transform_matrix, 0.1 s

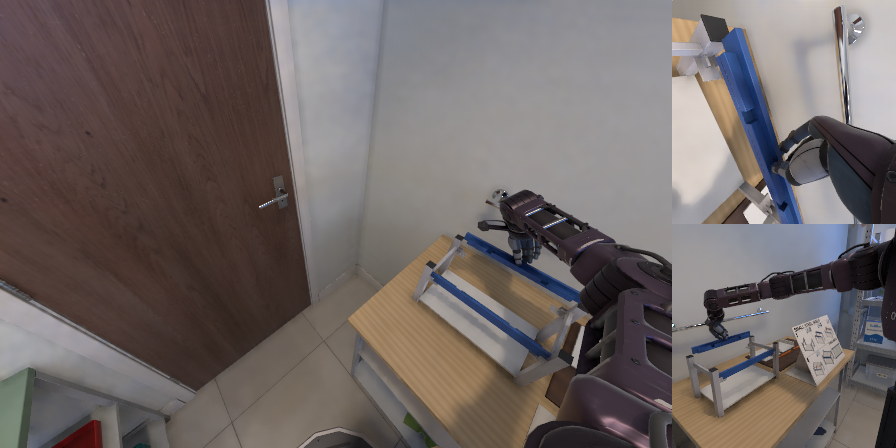R 430 -595 224, -53 -12 -84, 61 -74 -28, 2, tips 13 34 104, 18 51 106, 0 46 105, -11 42 102, -23 45 91. Base. Camera 134 -20 724, 73 -13 -67, -18 -98 0
matrix: 0.590 0.606 -0.534 0.430 0.658 -0.744 -0.117 -0.595 -0.468 -0.282 -0.837 0.224; gripper: 0.002; thumb: 0.013 0.034 0.104; index: 0.018 0.051 0.106; middle: 0.000 0.046 0.105; ring: -0.011 0.042 0.102; little: -0.023 0.045 0.091
base: 0.000 0.000 0.000

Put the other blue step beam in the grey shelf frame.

matrix: 0.591 0.606 -0.533 0.430 0.658 -0.744 -0.117 -0.595 -0.468 -0.281 -0.838 0.220; gripper: 0.000; thumb: 0.016 0.070 0.081; index: 0.016 0.027 0.094; middle: 0.004 0.034 0.098; ring: -0.011 0.043 0.102; little: -0.023 0.045 0.092
